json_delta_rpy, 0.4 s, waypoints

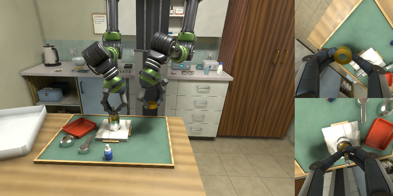R 519 -149 1000, -1 -8 -100, -10 -99 8, 8, tips 0 -11 144, 12 13 146, -12 15 146. L 517 8 1037, -7 8 -99, 64 -76 -11, 33, tips 0 25 144, 12 -25 146, -12 -25 146. Base. Camera 1117 4 1343, -90 -2 -43, -3 100 2

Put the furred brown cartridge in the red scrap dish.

{"right": {"position": {"x": -0.7, "y": 0.0, "z": 23.8}, "grip": 0.00, "thumb": {"thumb_x": 0.0, "thumb_y": 20.8, "thumb_z": -10.9}, "index": {"index_x": 0.0, "index_y": -17.7, "index_z": -7.9}, "middle": {"middle_x": 0.0, "middle_y": -19.8, "middle_z": -8.9}}, "left": {"position": {"x": -0.1, "y": 0.2, "z": 0.1}, "grip": 0.15, "thumb": {"thumb_x": 0.0, "thumb_y": -31.5, "thumb_z": -13.6}, "index": {"index_x": 0.0, "index_y": 25.9, "index_z": -10.6}, "middle": {"middle_x": 0.0, "middle_y": 25.7, "middle_z": -10.2}}, "base": {"forward": 0.1, "left": 0.0, "turn_left": 0.0}}
